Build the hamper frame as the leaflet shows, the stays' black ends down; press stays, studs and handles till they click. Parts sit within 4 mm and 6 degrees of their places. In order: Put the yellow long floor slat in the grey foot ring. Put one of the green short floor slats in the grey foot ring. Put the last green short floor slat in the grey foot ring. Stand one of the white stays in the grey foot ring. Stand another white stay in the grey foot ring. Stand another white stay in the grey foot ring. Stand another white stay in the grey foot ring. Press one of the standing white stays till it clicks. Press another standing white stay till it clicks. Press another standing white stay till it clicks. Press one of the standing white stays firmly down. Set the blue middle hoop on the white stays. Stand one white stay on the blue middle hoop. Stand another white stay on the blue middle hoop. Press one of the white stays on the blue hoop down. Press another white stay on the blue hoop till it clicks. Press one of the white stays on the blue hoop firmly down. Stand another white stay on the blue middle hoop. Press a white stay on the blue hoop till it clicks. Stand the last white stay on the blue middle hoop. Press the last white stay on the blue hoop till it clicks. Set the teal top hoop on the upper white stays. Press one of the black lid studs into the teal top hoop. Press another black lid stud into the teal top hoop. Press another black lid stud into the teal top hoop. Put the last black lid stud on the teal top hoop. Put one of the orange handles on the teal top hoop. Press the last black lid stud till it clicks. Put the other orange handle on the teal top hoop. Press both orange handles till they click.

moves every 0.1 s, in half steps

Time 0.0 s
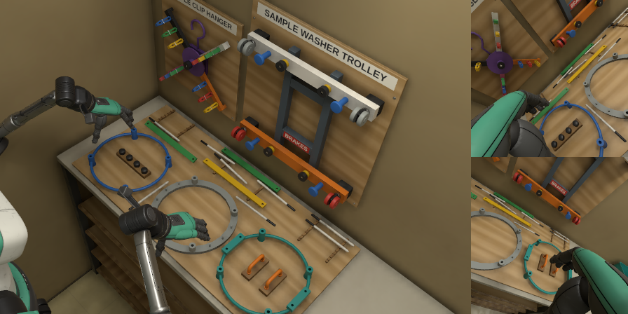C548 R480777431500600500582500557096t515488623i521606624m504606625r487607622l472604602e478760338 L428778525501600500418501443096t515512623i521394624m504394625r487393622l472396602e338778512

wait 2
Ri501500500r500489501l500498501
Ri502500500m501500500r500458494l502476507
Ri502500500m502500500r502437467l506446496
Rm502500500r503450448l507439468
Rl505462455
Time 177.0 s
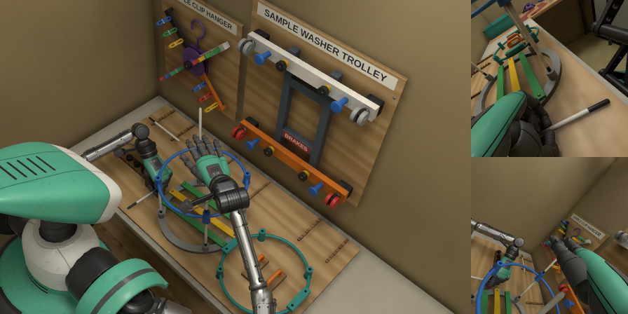C548 R493763471486588545469453583029t555604575i527643597m504653602r483645598l460622585e529766356 L454846520488599489429499570000t517464606i519446608m506456566r490459558l479460553e375808501

L500484500i501504498m500499498r499499499l500499499
L500482500
L500482500
hold
L500496500
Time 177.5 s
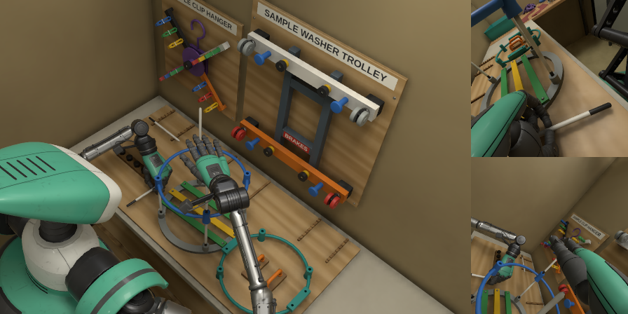C548 R493763471487588545469453583029t555604575i527643597m504653602r483645598l460622585e529766356 L454843520489599489429499570000t517464606i519446608m506455564r490458558l478459552e375807502

hold
hold
L500482500
L500464500t501494497i501507496m500500501
L500458500t501492497i501508496
L499464498t501491496
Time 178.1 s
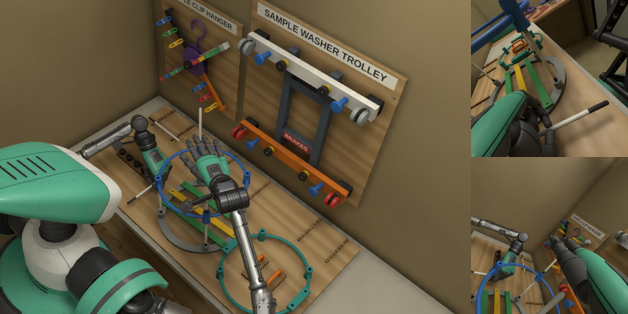C548 R493763471487588545469453583029t555604575i527643597m504653602r483645598l460622585e529766356 L454836520489599489429500570000t517464606i519446608m507456565r490458558l478459552e375806503

L499478498i502509495r500499500
Lt501490495i502510494m500500499
Li502511493r500499499
Lt501492496i500509495l500500499
L500500500t501495498i500506497m500499499r500499498
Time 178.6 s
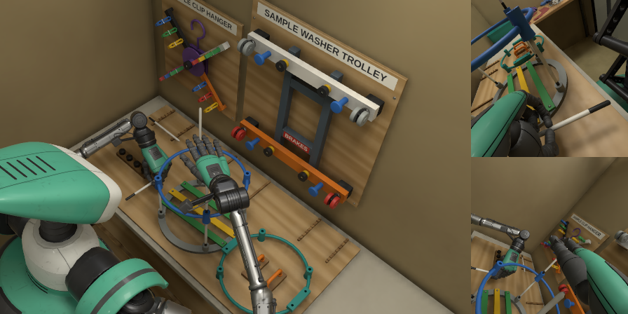C548 R493763471487588545469453583029t555604575i527643597m504653602r483645598l460622585e529766356 L454834520489599489429500570000t517463606i520446608m507456564r490457557l478459552e376805504

hold
R504500499500502500500 L500488500m500500499
R512500499498504501500 L500470500t501494497i500506496e492482516
R519498495498506501500 L492446503504496492500e471474518
R525498496499510498500 L478424507510486480500
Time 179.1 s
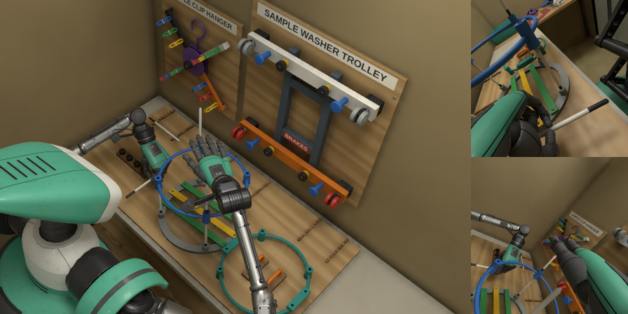C548 R496763471487589545472454584029t555604575i527643597m504653602r483645598l460622585e529766355 L454827521491599490428500569000t518464607i519447608m507455563r490457556l478459551e373802506

R529500495499514498500 L472404509517480469500l500499499
R535500493499518498500 L479392509523476464500t501493497i501507496
R542498492498520497500 L498386507526474462500t501492496i501508495
R545500493498522497500 L517386502529474462500t501490495i502509494
R549502495497522500500 L536392497531476468500t501489494i502510493
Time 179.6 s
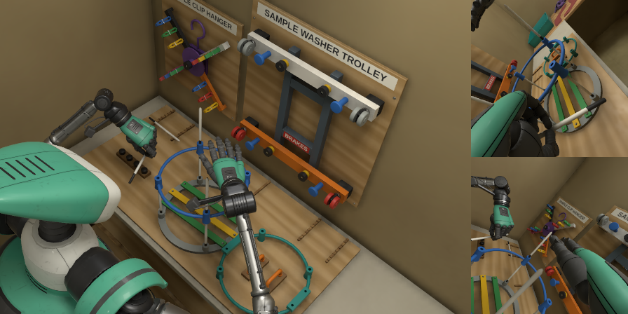C548 R506763469497589545486455588029t555604575i527643597m504653602r483645598l460622585e528763351 L453798524524596513416513553000t518464607i519447608m507455563r490457556l478458551e359799505

R549500495497522500500 L553398494531480471500t502488494i503511493
R548500496494522499500 L565406489531484475500t502488493i502512492e549490523
R548500496493522501500 L574412485533486477500e564488526
R549500497494522502500 L584420480534490478500e574482526
R547500499494520502500 L590430475534494481500e581480523
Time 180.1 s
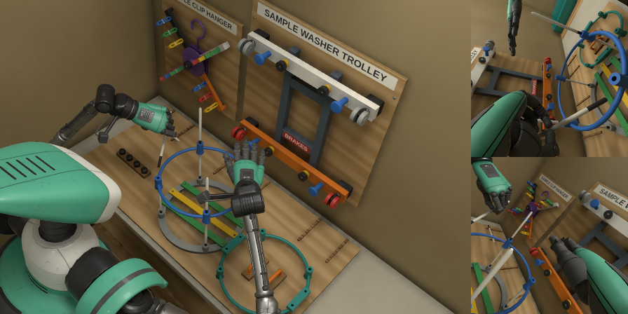C548 R520763468504592540505460591029t555604575i527643597m504653602r483645598l460622585e528762350 L471772521540580545413518545000t518463607i519447608m507455563r490457556l478458551e373795511

R547498499491520502500 L597438472534496481500e588480515
R547498499490520503500 L602448471535498483500e590482508
R548496500489518506500 L604456467536502484500
R548496500489518506500 L607466464536504484500
R546496500488518504500 L610478462537508486500
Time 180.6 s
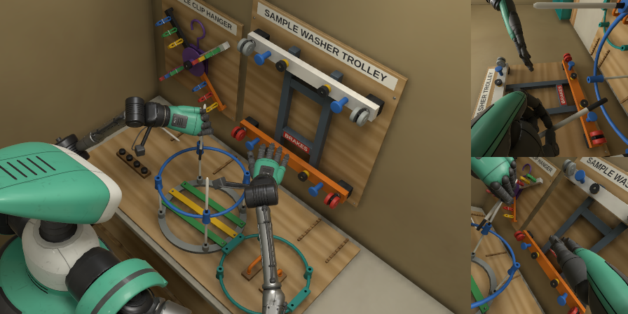C548 R534763468506595530523469592029t555604575i527643597m504653602r483645598l460622585e529761355 L499757513550555567415515550000t518463607i519447608m507455563r490457556l478458551e397790513

R542498498487514503500e506488521 L612490458540510486500
R537496499490512503500 L609504455539514485500
R530496499492510503500 L607520454539516485500
R523498500494508502500 L583538463533514487500
R518496501497506500500 L548548477521510491500
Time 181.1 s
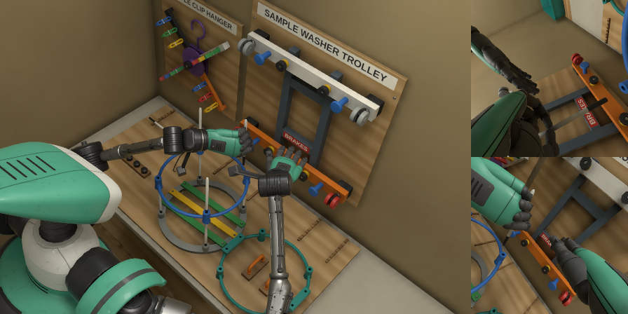C548 R543762467506598520534479592029t555604575i527643597m504653602r483645598l460622585e531759360 L527758502563522575423506563000t518463607i519447608m507455563r490457556l478458551e411790507

R510498500499504498500 L521542491510506497500
R503498500 L506520498t501490494i501510493
L500506500t501493497i501507496
Lt501495497i500506496
hold
